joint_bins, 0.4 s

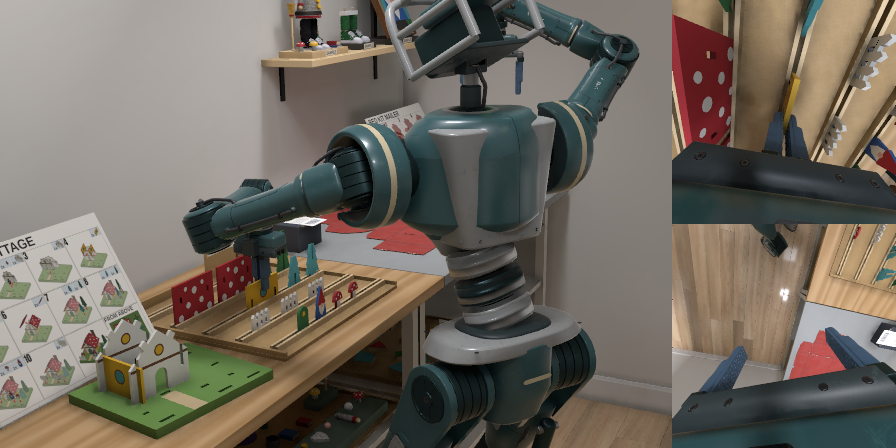R joints 149 59 -112 98 -57 115 -105, 361 -328 1257, 1 0 -100, 58 82 0, 110. L joints 63 40 -72 89 -110 90 -15, 500 208 862, 0 -1 -100, -88 -48 0, 6. Torso joints 406. Base. Camera -1243 1032 1510, 83 -49 -26, -51 -86 -3

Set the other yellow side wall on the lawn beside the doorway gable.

128 128 128 128 128 128 128 255 131 130 130 132 131 133 129 0 128 128 128 128
